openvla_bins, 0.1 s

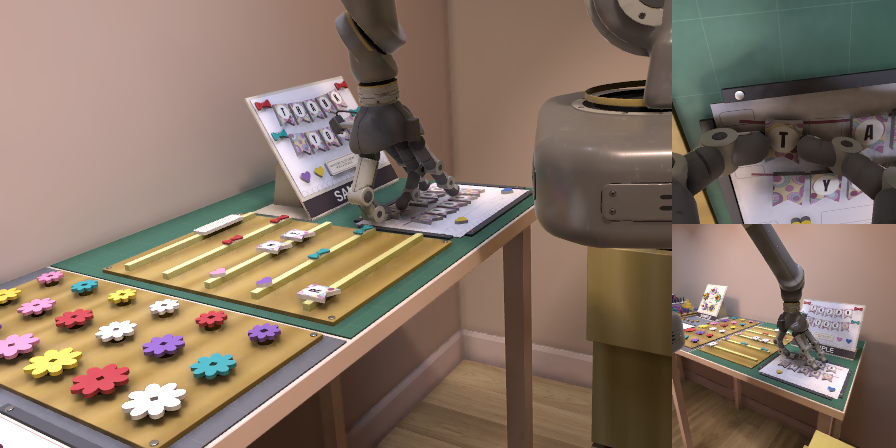R 90 -18 1099, 15 92 35, 69 -35 63, 21, tips 0 -24 158, 30 116 164, 0 21 160, -30 115 166. Camera 321, -9 -95 -30

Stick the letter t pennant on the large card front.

128 128 128 128 128 128 31 128 128 128 128 128 128 128 128 128 128 125 130
